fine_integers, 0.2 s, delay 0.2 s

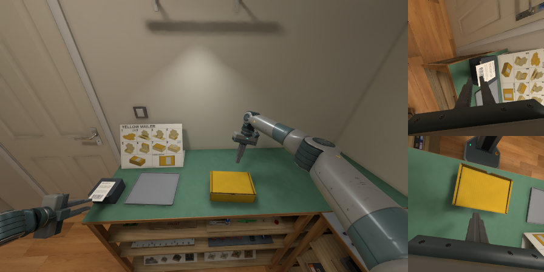R 751 -212 141, -20 22 -95, 3 98 22, 0. L 519 516 101, 71 -3 -71, 71 -3 71, 22. Base. Camera 144 0 680, 86 -2 -52, -2 -100 0
75091,-21177,14142,-97,-29193,-3260,0,51909,51590,10125,17896,17200,7085,2158,0,0,0

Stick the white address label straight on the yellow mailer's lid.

75192,-21155,14065,-97,-29185,-3257,43,55580,51516,8305,17899,17206,7084,2158,15,2,5
